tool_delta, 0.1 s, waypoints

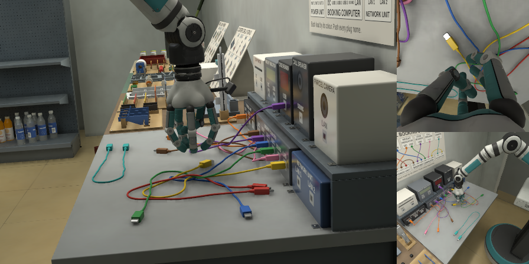R -32 312 1204, 0 100 1, -58 1 -81, 34, tips 0 28 100, 23 -8 146, 14 19 147, -14 19 148, -23 -8 146. Base. Camera 379, -2 23 97, 100 7 0

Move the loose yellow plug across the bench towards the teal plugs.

R500499499499500499495t500500499i500500500m498498499r502498499l500500500 B500499500
